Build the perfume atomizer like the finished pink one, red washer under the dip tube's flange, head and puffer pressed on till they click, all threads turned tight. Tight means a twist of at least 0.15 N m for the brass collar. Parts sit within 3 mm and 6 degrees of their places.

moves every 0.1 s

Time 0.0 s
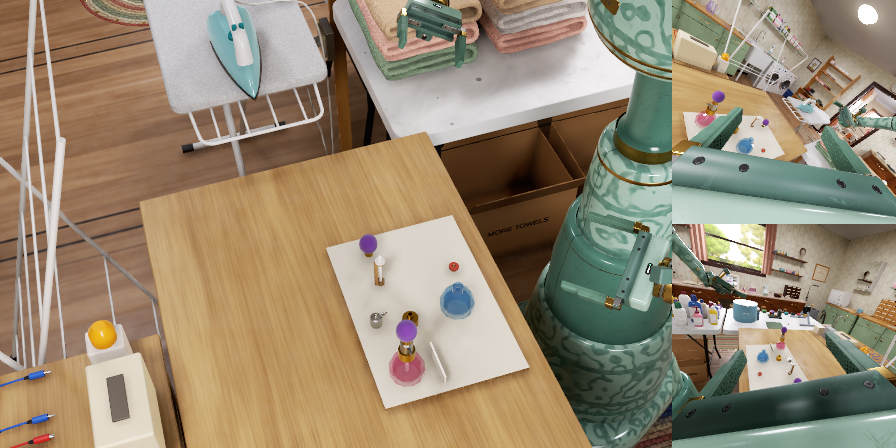C549 R532784607492507401409459504110e584731643 L581789487413506550542457580110e665729485

R500501500 L500501500500500500497
R500501499501498501500 L495495497501497502500
R501501497502496504495 L486485493503492504495
R501500492506490510500 L476469493504488505500
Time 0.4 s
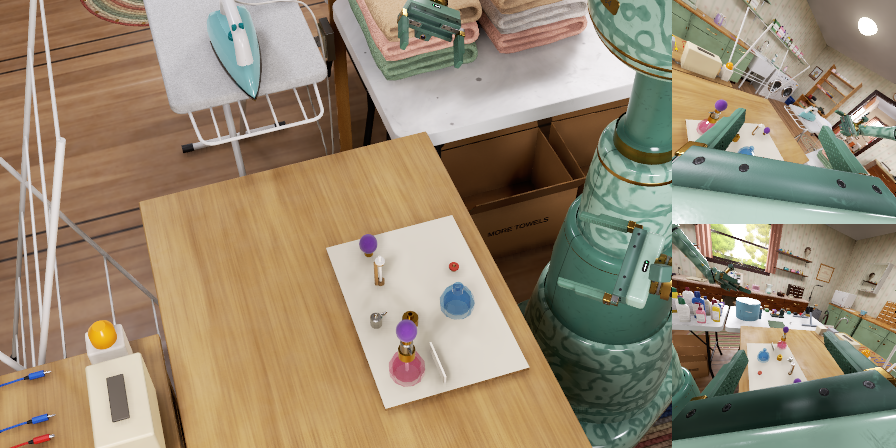C549 R532784606495508400410457501106e584730642 L578786485411503545539457581102e665729486

R502499486510482516495 L469453496502486506496
R502498482512476521500 L468442501496491503500
R502498480513472525495 L471439508490499498496
R502498480513470527500 L473439514485510494500
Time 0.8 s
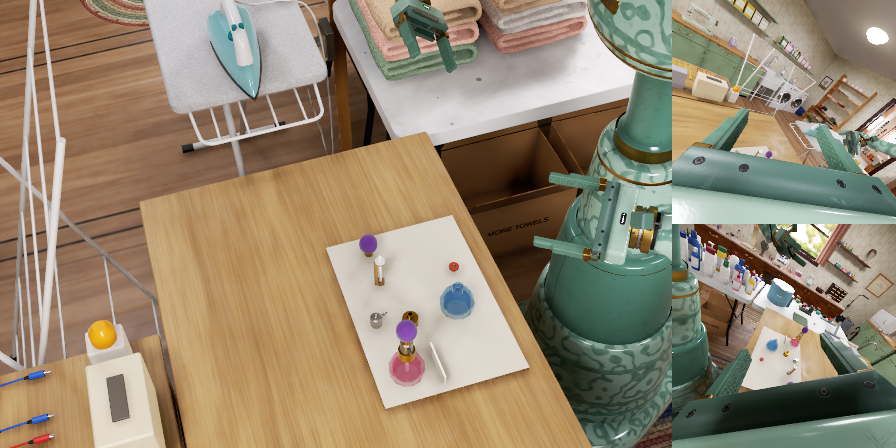C549 R533783598526531408437433460096e581730639 L564760487407505536532464588094e675726489

R501498480513469527496 L476440520482518492496
R500497481513469527500 L478440524480525493500
R498497482512468527495e495499481 L480440527480529495500
R498497484511468526500e496499480 L481442528481532498500
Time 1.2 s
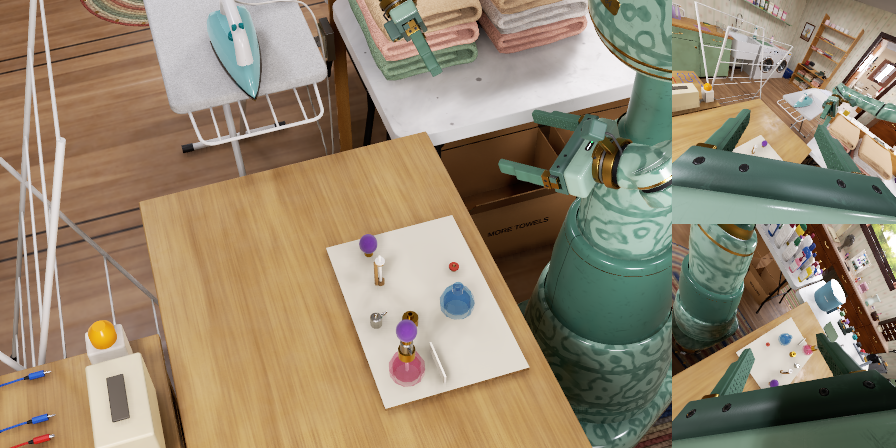C549 R533782591544558431485429431087e578729632 L555737496423524559557483580090e667707455

R497496485510468526495 L482445528482533501500
R497494486510467526500 L482457522486528502500
R497492485509467525496 L482475514491519503497
R496490484509467525500 L487489507496511503500
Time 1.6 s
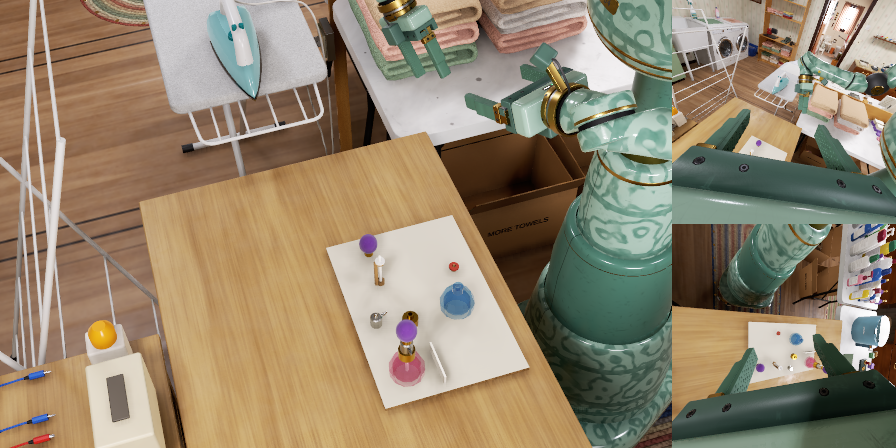C549 R531778584540586468553449432078e577729626 L546718506451537579585499553090e645698444

R496489484509466524495e502500485
R496487484509465524500 L500500499499501500500
R496485484509465523495
R496483484508465523500
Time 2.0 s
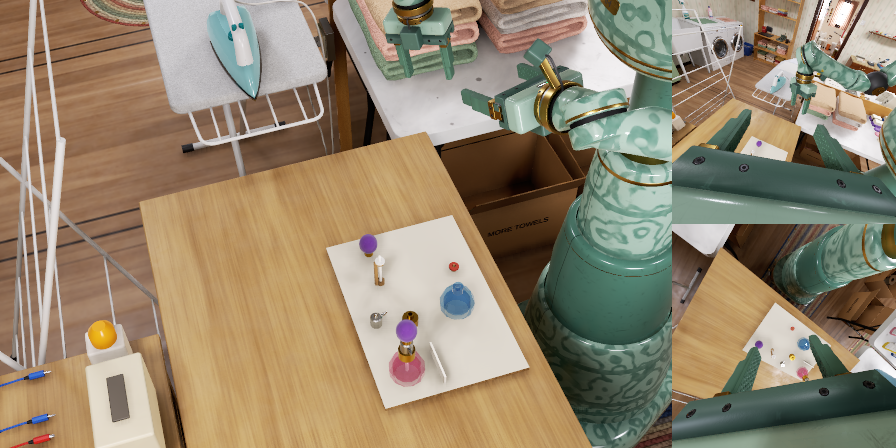C549 R529772577516599496593484467068e578729621 L546718506452537580586500551087e642698445

R495481483508465522494
R496480482507464521500
R497479481507463521495
R498478481507463520500
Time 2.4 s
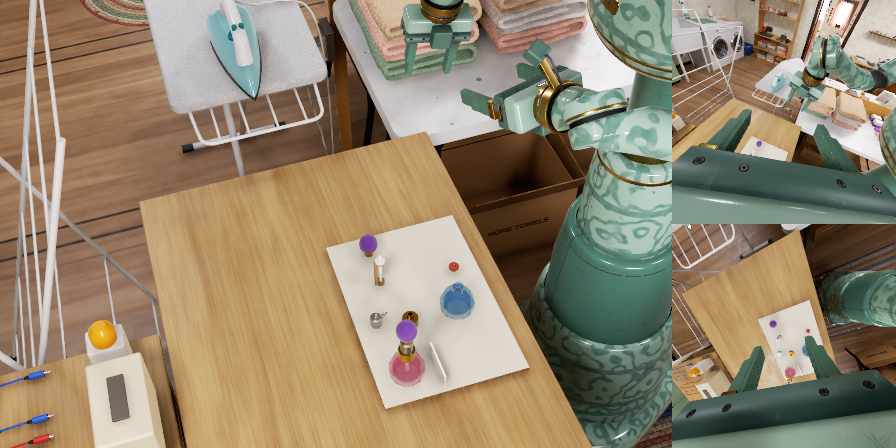C549 R527762569482598507596516521057e576728622 L546718506452537580586500551087e642698445

R499477481507463519495
R500476480506462518500 L500501501
R500476480506461517494
R501475480507461516500
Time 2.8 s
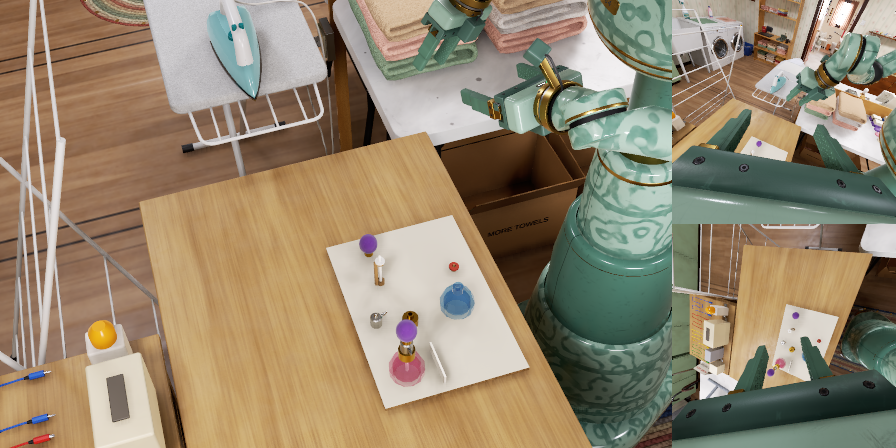C549 R527751560455589498562534571046e569725628 L546718506452537580586500551087e642698445

R503474480507461515495
R505474479507460513500
R506473480507459512495
R507472481508459511500
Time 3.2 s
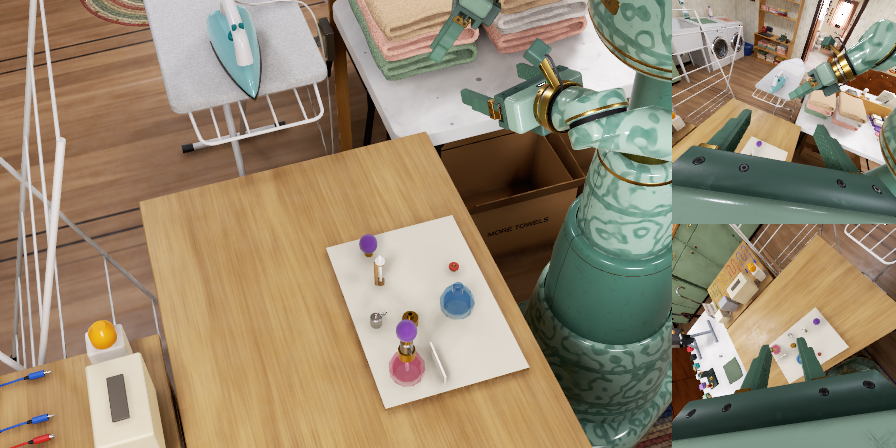C549 R529739551445580476504531595036e558716633 L546718506452537580586500551087e642698445

R509472482508459510500
R511470483509459510500
R513468483509459509500
R515469484510459508500
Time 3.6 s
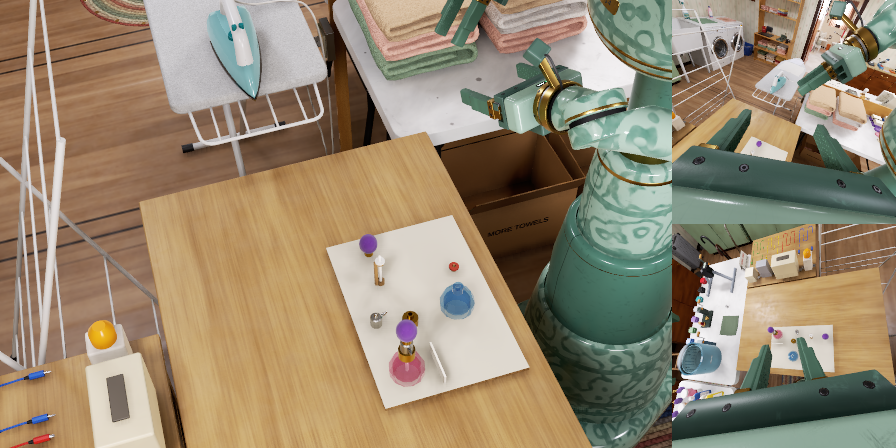C549 R534726544455577456445514582036e548704636 L546718506452537580586500551087e642698445

R515471486511459508500
R515476490512460505500e482470497
R512485494514461502500e485472496
R508495498514468498500e489479494
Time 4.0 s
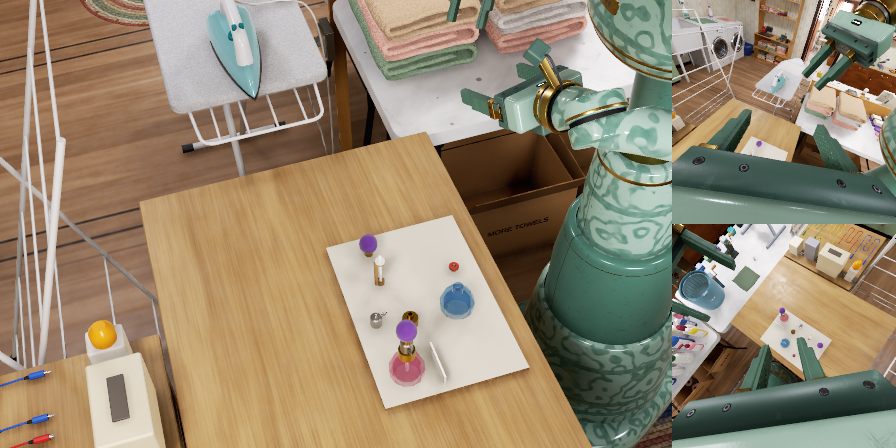C549 R540718540477584451408498539036e540692636 L546718506452537580586500551087e642698445

R503504499511478495500
R501506500506488495500
hold
hold
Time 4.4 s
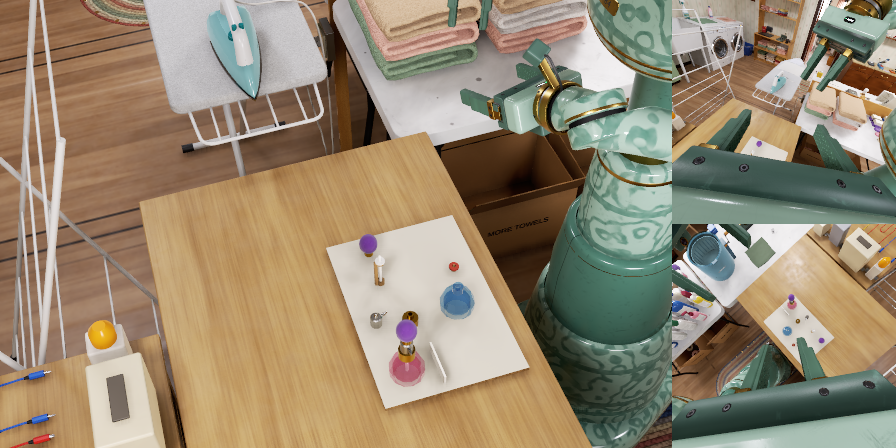C549 R540719540489589455403500524036e538688634 L546718506452537580586500551087e642698445

hold
hold
R500502500501500500500
R500503500 L500502500
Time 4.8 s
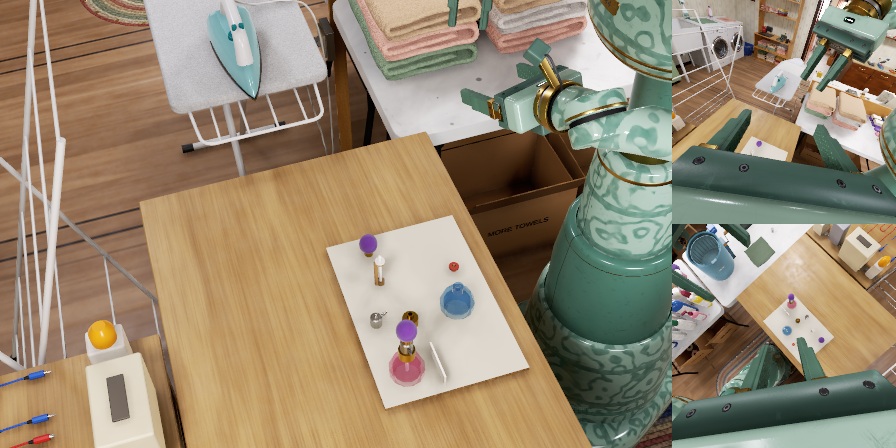C549 R540719540489589456403500524036e538688634 L546718506452537580586500551087e642698445

hold
L501502500
hold
hold
hold
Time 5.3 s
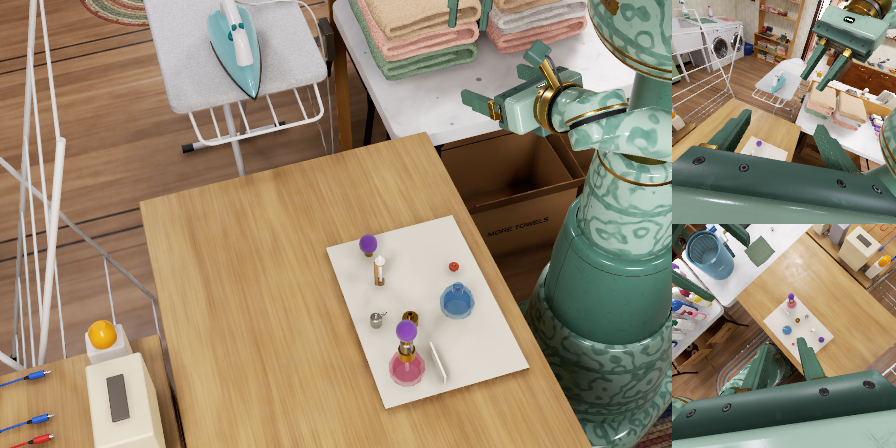C549 R540719540489589456403500524036e538688634 L546718506452537580586500551087e642698445

R500503500 L500503500
R500506500e498500501 L500506500e500506501
R500509500e497502502 L500509501e500509500
R500512501e497506502 L501512501e500511499
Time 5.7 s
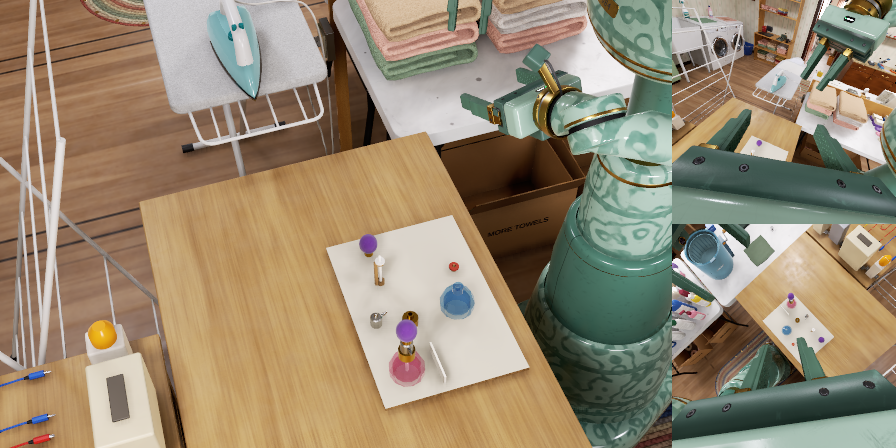C549 R540721540489589456403500524036e538689634 L546720506452537580586500551087e642701445

R501516501e498509501 L501515500e500514499
R501519500e498512501 L500519500e500517499
R500521500e498515501 L500522500e500519500
R500524500e499517501 L500524500e500521500
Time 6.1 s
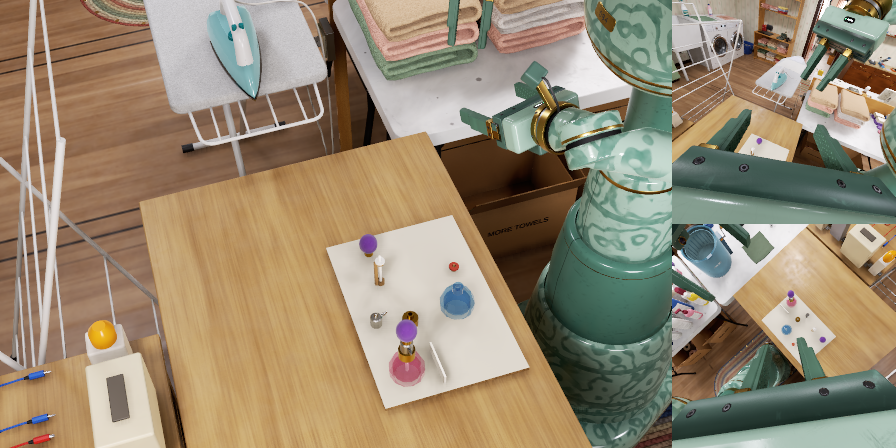C549 R540729540489589456403500524036e537694635 L546728506452537580586500551087e642708445

R500527500e499520501 L500527500e500522501
R501526500e499519501 L500526501e500521500
R501522500e499518501 L501522500e500520499
R500521500e499518501 L501521500e500520499
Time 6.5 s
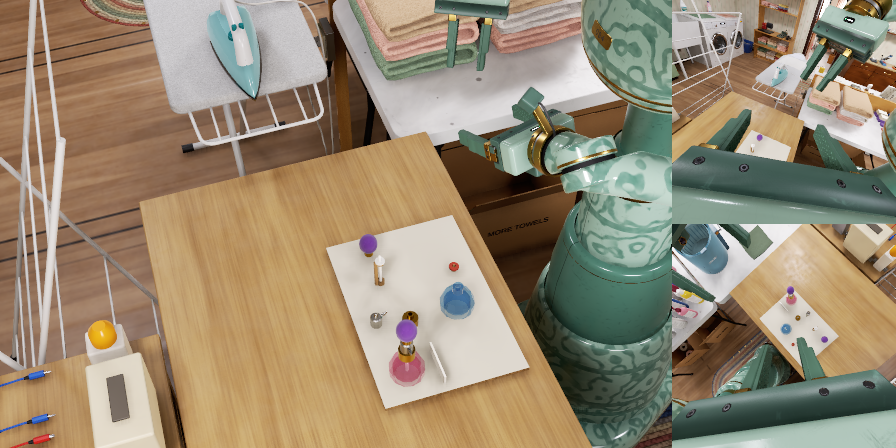C549 R540740540489589456403500524036e537703635 L546738506452537580586500551087e642717445

R500522500e499518501 L500522500e500520500
R500520501e499516501 L500520500e500519500
R500519501e498516501 L500519500e500518499
R501521500e498517500 L501520500e500519499
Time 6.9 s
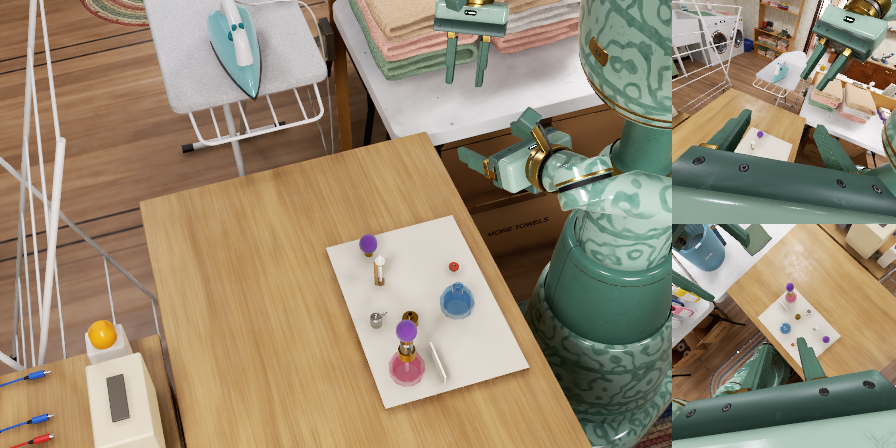C549 R540747540489589456403500524036e536710635 L546746506452537580586500551087e642725445

R501521500e498518500 L500521500e500520499
R500521500e499519500 L500522500e500520499
R500521501e499518501 L500521501e500520499
R500521501e498518500 L501520501e500519499
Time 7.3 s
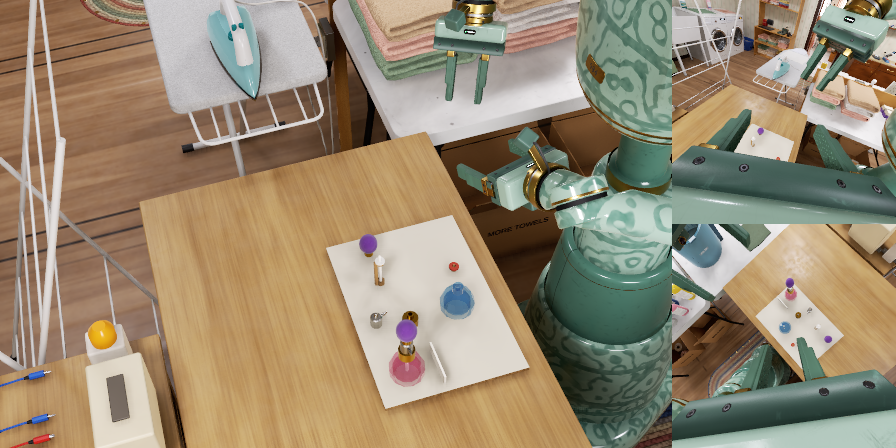C549 R540757540489589456403500524036e536719635 L546756506452537580586500551087e642734445

R500522500e498519500 L501522500e500520499
R501522500e498519500 L500522500e500521499
R501523500e498520500 L500523500e500521500
R500523500e498519500 L500522500e500520499
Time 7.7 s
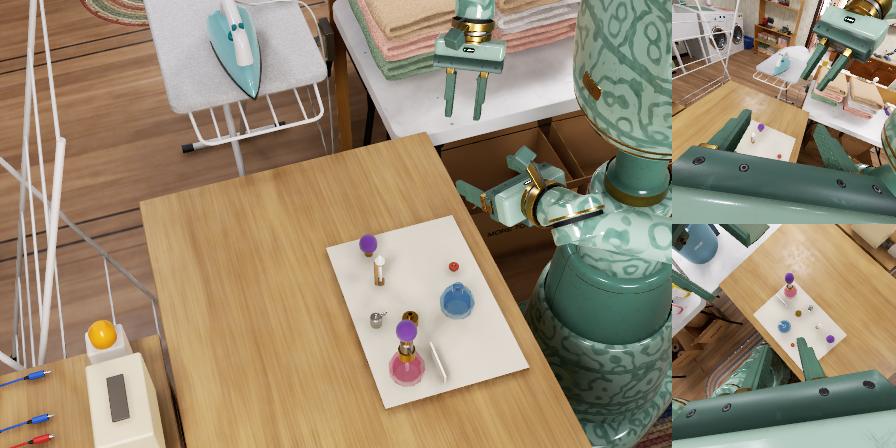C549 R540765540489589456403500524036e535727635 L546764506452537580586500551087e642743444

R500522500e498519500 L500522500e500520499
R500521501e498518500 L501521501e500520499
R501521500e498518500 L501521500e500519499
R500520500e498518500 L500521500e500519499
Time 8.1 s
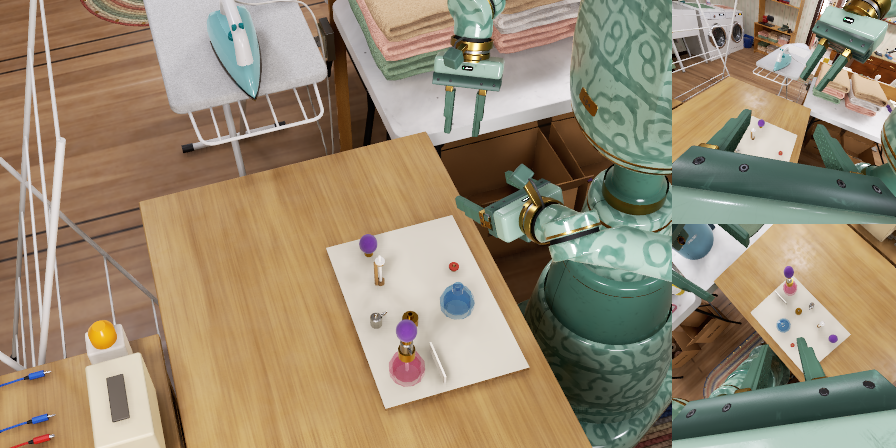C549 R540775540489589456403500524036e534735635 L546774506452537580586500551087e642752444

R500520500e498518500 L500521500e499519499
R500521500e497518500 L500520500e499519498
R500523500500500499500e497519500 L500522500e500520498
R500524501e497520500 L500523500e500521499
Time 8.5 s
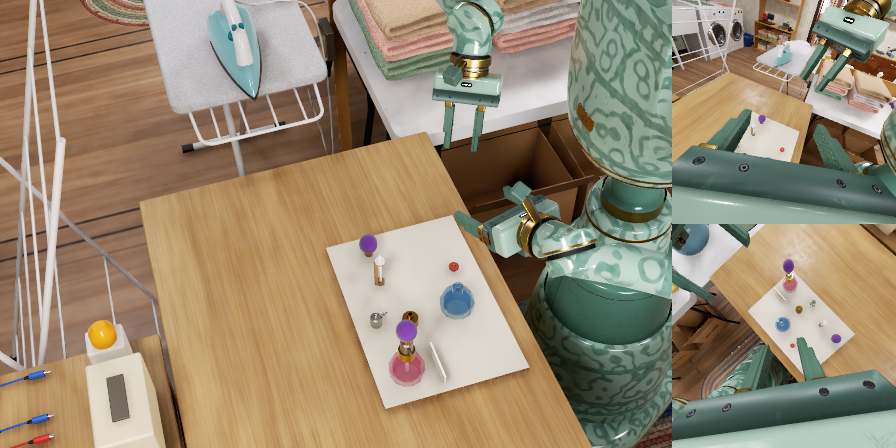C549 R540784540490589456403501524036e533743635 L546783506452537580586500551087e642760443

R500522501e497519500 L500522501e500520499
R501521500e497519499 L501522501e500519499
R501520500e497518499 L501521500e500518498
R501520500e496518499 L500521500e499519498
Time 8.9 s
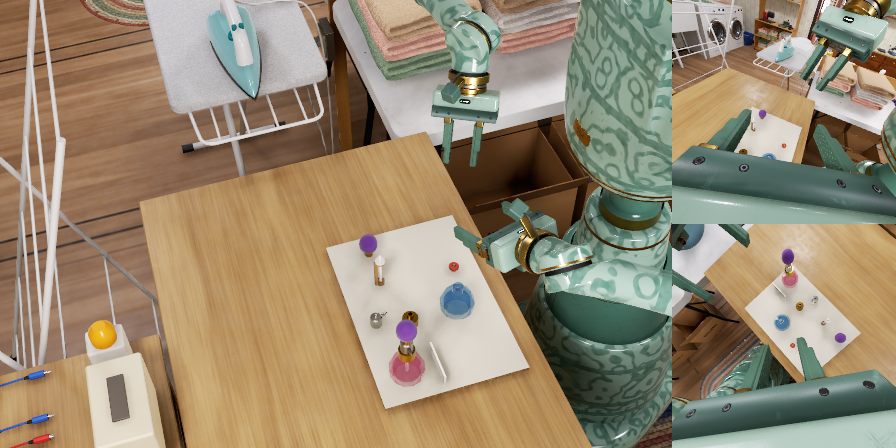C549 R540793540490589456403501524036e532752635 L546792506452537580586500551087e642769443

R500521500e496519499 L500521500e499520498
R500523500e496520499 L500522500e500520498
R500523500e496520499 L501522500e500520498
R500522500e496519499 L501522500e499520498
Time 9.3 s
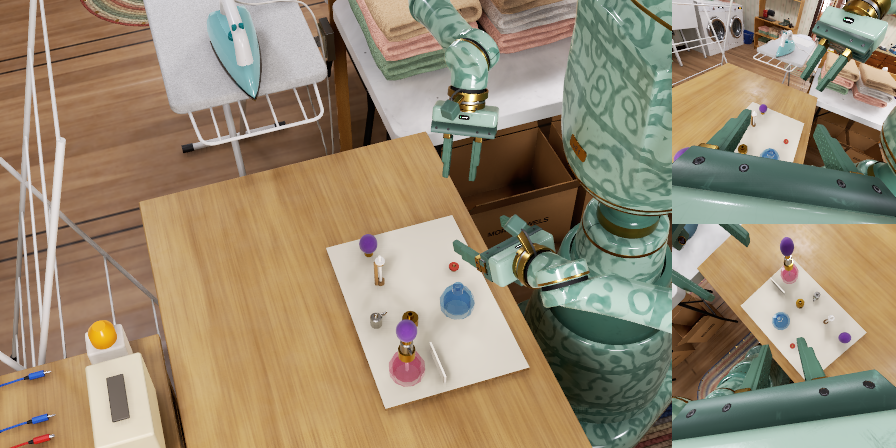C549 R540802540490589456403501524036e530760634 L546801506452537580586500551087e642778442

R501522500e495519499 L500522500e499519498
R501521500e495519499 L500522500e499519498
R500521500e495518499 L500522501e499519498
R500521501e495517499 L500521501e499519498
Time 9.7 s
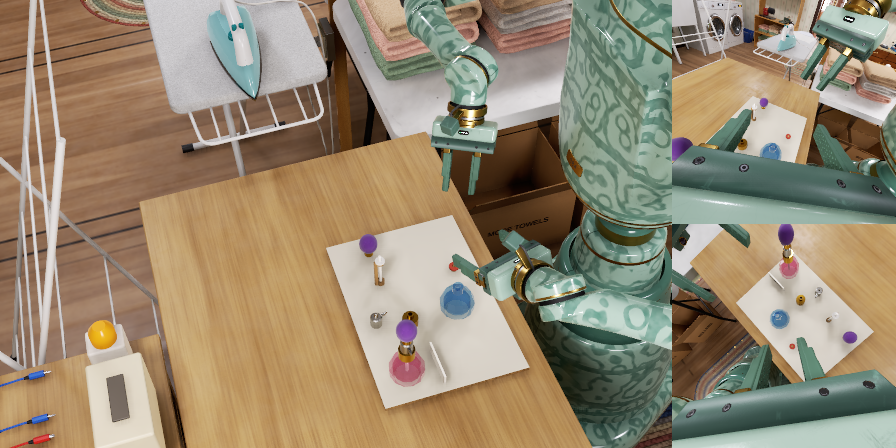C549 R540811540490589456403501524036e528769634 L546810506452537580586500551087e641786441

R500520501e494516499 L501519500e499518497
R500517500e493515498 L501517500e499517496
R501513500e494512498 L500513500e499513496
R501510500e496507498 L500509500e499509498
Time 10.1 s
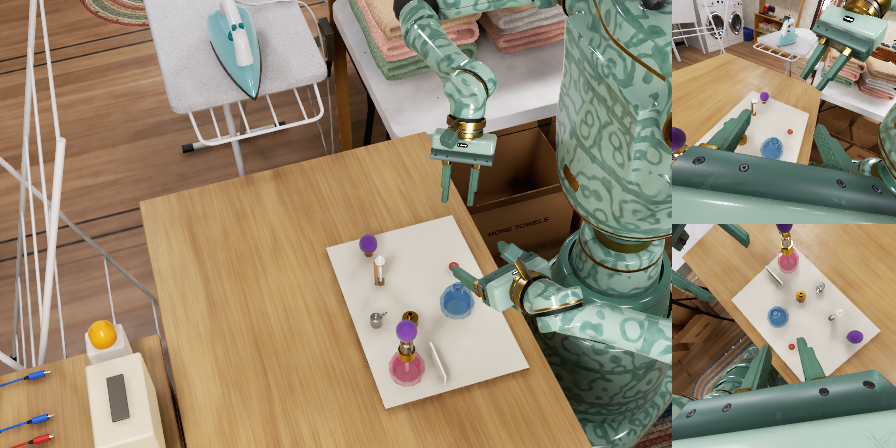C549 R540818540490589456403501524036e526775633 L546817506452537580586500551087e641793440

R501506500e498502499 L501506501e500505499
R501504501e499499500
R501502501500500501500
hold
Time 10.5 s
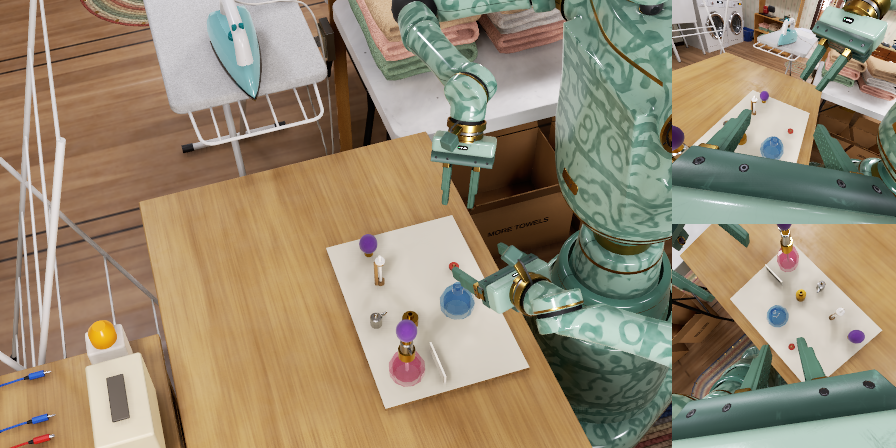C549 R540819540489589456403500524036e525775633 L546818506452537580586500551087e641794440

hold
hold
R500503500 L500503500
R500508500e498502500 L500507500e500505499
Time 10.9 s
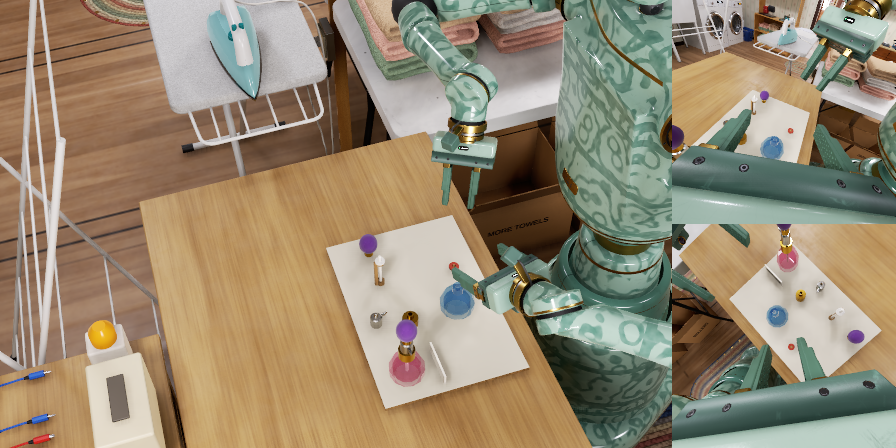C549 R540820540489589456403500524036e525776633 L546819506452537580586500551087e641794440

R500514500500500499500e495506499 L500514500e499511498
R499520500e493513498 L500520500e499517497
R499525500e493518498 L499525500e499520497
R500529500e493521498 L500529500501500500500e499522499
